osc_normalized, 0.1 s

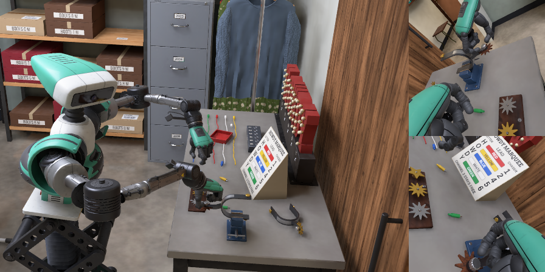R 514 -118 112, 5 5 -100, 71 70 7, 13, tips 17 27 106, 17 67 108, 6 44 74, -10 41 63, -21 39 59. L 481 124 151, 1 -3 -100, -45 89 -3, 30, tips 16 -16 107, 16 -78 107, 6 -44 75, -10 -40 66, -22 -39 60. Base. Camera 438 -1522 1033, 4 91 -42, 100 -2 5

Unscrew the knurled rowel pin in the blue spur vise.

[0.000, -0.003, -0.003, -0.004, -0.002, -0.258, 0.73, 0.000, 0.000, 0.000, 0.000, 0.000, 0.000, 0.000, 0.000, 0.000, 0.000, 0.000, 0.009, 0.000, 0.000, 0.000, 0.000, 0.000, 0.000, 0.000, 0.000, 0.000, 0.37, 0.000, 0.000, 0.000, 0.000, 0.000, 0.000, 0.000, 0.000, 0.000, 0.000, 0.000, 0.000, 0.000, 0.000, 0.000, 0.000, 0.000, 0.000]
